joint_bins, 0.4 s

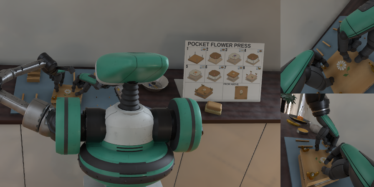R joints 39 -13 -26 100 -152 68 172, 544 161 71, 9 49 -87, 66 62 42, 0, tips 16 37 124, 16 58 125, 6 44 75, -10 40 66, -22 39 59. L joints 134 66 -122 111 79 -46 30, 579 238 73, 0 1 -100, -94 34 1, 18, tips 15 -25 125, 15 -73 126, 6 -43 74, -10 -40 66, -21 -39 59. Torso joints 129. Base. Camera -918 218 1184, 78 -19 -60, -15 -98 12

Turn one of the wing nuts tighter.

128 128 128 128 128 128 128 45 128 128 128 128 128 128 128 128 128 128 128 128 128 128 128 128 134 128 128 130 128 121 41 128 128 128 127 130 128 128 128 128 128 128 128 128 128 128 128 128 128 128
